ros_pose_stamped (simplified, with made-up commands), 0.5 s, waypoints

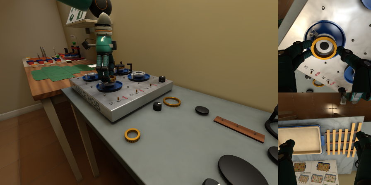R 238 -435 274, 0 0 -100, 0 100 0, 126, tips 0 -75 146, 12 74 147, -12 74 147. L 394 465 105, -1 0 -100, 77 64 -1, 51, tips 0 34 145, 12 -34 146, -12 -34 146. Base. Head 45 26. Camera 173 65 242, 63 64 -44, 71 -71 0
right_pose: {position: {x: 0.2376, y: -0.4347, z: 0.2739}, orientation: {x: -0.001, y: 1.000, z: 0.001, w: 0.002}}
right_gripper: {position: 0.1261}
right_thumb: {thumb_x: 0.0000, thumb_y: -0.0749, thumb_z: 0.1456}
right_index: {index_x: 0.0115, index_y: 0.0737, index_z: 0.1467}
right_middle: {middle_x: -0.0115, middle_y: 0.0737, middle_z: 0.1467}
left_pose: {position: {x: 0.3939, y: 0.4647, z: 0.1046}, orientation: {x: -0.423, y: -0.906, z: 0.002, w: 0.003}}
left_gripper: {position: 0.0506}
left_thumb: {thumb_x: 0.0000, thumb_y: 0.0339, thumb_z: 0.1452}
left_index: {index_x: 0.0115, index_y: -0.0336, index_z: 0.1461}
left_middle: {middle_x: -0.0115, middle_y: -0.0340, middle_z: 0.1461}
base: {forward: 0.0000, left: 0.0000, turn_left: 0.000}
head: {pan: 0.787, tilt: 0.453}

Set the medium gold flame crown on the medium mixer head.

right_pose: {position: {x: 0.2368, y: -0.4345, z: 0.2745}, orientation: {x: 0.000, y: 1.000, z: 0.000, w: 0.000}}
left_pose: {position: {x: 0.3939, y: 0.4675, z: 0.1006}, orientation: {x: -0.423, y: -0.906, z: 0.001, w: 0.003}}
left_gripper: {position: 0.0361}
left_thumb: {thumb_x: 0.0000, thumb_y: 0.0256, thumb_z: 0.1438}
left_index: {index_x: 0.0115, index_y: -0.0273, index_z: 0.1452}
left_middle: {middle_x: -0.0115, middle_y: -0.0267, middle_z: 0.1451}
base: {forward: 0.0002, left: 0.0004, turn_left: 0.000}
head: {pan: 0.784, tilt: 0.453}
